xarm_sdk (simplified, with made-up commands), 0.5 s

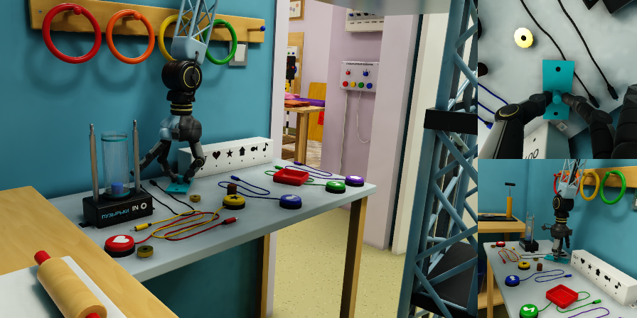R 613 105 40, 2 2 -100, 79 61 3, 14, tips 0 -20 176, 30 122 159, 0 17 178, -30 124 157. Camera -216 812 370, 63 -73 -25, -75 -66 3
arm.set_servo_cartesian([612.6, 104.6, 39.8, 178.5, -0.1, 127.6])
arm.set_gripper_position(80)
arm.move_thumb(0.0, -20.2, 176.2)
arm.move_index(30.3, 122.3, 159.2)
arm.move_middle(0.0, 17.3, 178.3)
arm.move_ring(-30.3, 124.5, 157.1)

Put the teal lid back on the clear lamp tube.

arm.set_servo_cartesian([612.2, 105.1, 54.9, 178.2, -0.1, 127.6])
arm.set_gripper_position(0)
arm.move_thumb(0.0, -1.7, 167.6)
arm.move_index(30.3, 108.0, 169.8)
arm.move_middle(0.0, -10.6, 164.5)
arm.move_ring(-30.3, 109.8, 168.8)
